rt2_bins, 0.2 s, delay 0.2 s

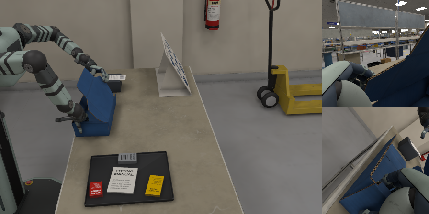R 431 -128 36, 0 7 -100, -2 100 7, 29, tips 12 18 104, 16 58 103, 3 60 103, -11 59 101. L 477 155 157, 10 -81 -58, -93 13 -35, 50, tips 12 -8 104, 18 -71 105, 3 -71 105, -10 -72 102. Base. Camera 863 -1531 975, -3 86 -50, 100 2 -1

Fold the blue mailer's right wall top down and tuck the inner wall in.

0 128 130 128 115 128 128 202 127 124 131 128 131 129 128 129 128 128 128 128 128 128 128 128 128 128 95 128 128 128 128 128 128 128 128 128 128 128 128 128 128 128
